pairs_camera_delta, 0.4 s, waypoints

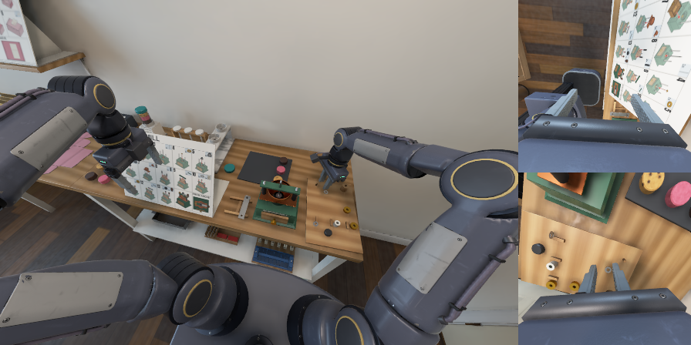R 262 42 697, -6 66 75, -20 -75 64, 28. L -322 5 489, 0 65 76, 25 -74 63, 100. Base. Camera 658, 0 -65 -76

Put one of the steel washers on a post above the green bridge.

R: position x=+35 y=+26 z=+52 rotation rx=+1.0 ry=-0.1 rz=-5.4 | L: position x=+0 y=+0 z=+0
